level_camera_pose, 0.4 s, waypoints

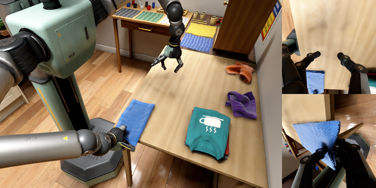R -76 694 436, 25 75 61, -30 66 -69, 4, tips 0 -11 145, 23 14 147, 0 11 148, -23 13 146. L 173 587 811, -1 100 0, 92 1 -39, 46, tips 0 32 145, 23 -102 129, 0 -31 146, -23 -103 129. Base. Camera 1508, 0 70 72, 100 -1 0
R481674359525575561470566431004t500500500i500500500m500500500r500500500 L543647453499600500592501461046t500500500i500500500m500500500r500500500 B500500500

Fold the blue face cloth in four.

R481672359524577559470564429000t500505498m500494498r500501500 L544647453500600500592501461046
